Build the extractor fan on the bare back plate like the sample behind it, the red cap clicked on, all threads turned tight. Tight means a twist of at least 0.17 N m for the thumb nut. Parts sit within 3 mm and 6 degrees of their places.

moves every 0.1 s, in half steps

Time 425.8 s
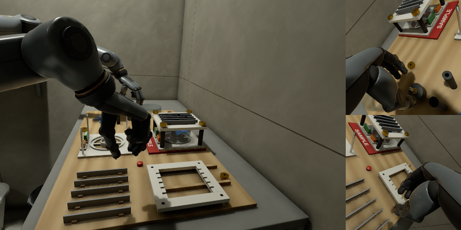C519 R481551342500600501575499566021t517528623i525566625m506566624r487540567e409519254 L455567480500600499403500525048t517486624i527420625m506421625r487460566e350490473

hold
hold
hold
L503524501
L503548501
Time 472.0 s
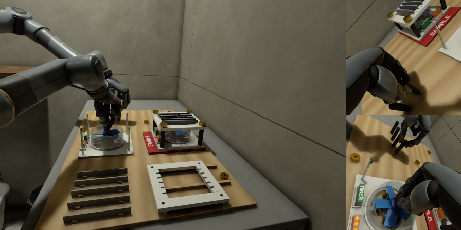C519 R448564411499600501526500597000t516542623i524552625m506551623r487541562e421529300 L445565462499600500400499500006t517464623i525441624m506442624r486458557e338484475

R502474495t501499500i500501499m500503501r500499503 L493436434500514500500
R504464487t501491500i501510500m500510501r500499504 L488444414500518500500
R510460475500502500500t500485501i501515501m500515501 L487456405500520500500e500478496
R525462449500510500500t500481501i502518500m500518501r500500502 L487464401500520500500
R539470422500520500500t500485501i501514500m500514501 L488470398500522500500
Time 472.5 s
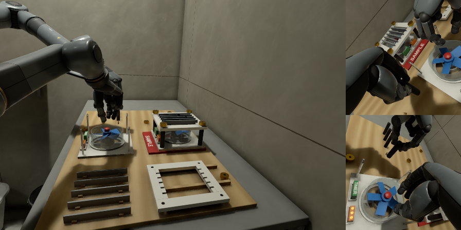C519 R452555402500600501532499595026t517526624i525568625m506569625r487540566e423526295 L442552438500600500402500518006t517464623i525441624m506442624r486457556e337478474

R543476408501524502500t500491500m500508500 L487474396498522501500
R545480403501524502500 L487476395498520501500
R545484403498524501500 L487478396500520500500
R544488406498524501500i500501500 L488482398500520500500e537494490
R546492405498524501500 L489484395498522501500e545490486
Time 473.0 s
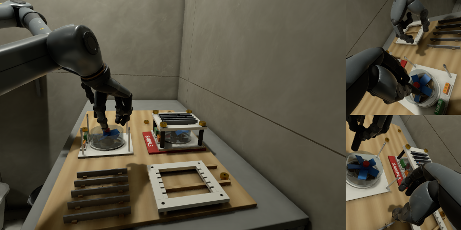C519 R465550376500600501553499585037t517520624i526574625m506574624r487540566e419525276 L439545409500600500407500537006t517464623i525441624m506442624r486457556e345477472

R545494403500524500500 L488488398500520500500e549492482
R544494401500524500500 L488492407500518500500
R543494404498524501500 L489498422498514501500
R544496406498524501500e475480447 L493504452497508499500
R542502411500522500500 L497510481
